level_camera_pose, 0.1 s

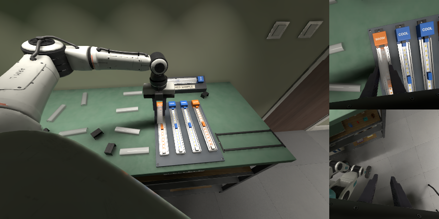R 441 347 -117, 0 100 0, 91 0 -43, 38. L -24 440 401, 0 100 0, 100 0 4, 28. Base. Head 30 46. Camera 499, 0 72 70, 100 0 0
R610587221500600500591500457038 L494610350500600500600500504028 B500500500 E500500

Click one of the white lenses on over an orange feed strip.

L496611350500600500600500508000
